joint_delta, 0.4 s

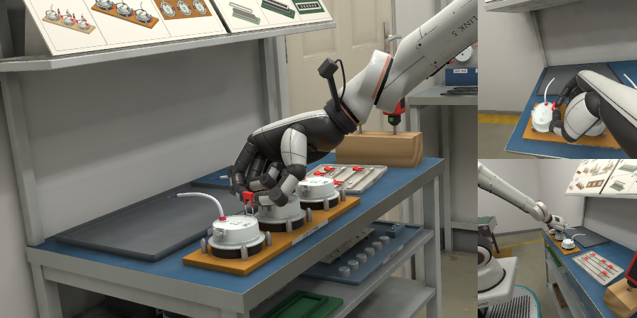R joints -17 -15 139 73 24 -43, 503 279 74, 0 68 -74, 100 0 1, 2, tips 23 48 155, 26 80 157, 9 63 93, -14 60 83, -31 58 75. Torso joints 288. Base. Camera -223 966 372, 72 -66 -22, -69 -72 -9

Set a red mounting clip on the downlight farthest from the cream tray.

R500503502513499486498t500504498i501496498m500499500r500500500l501501499 B500500500
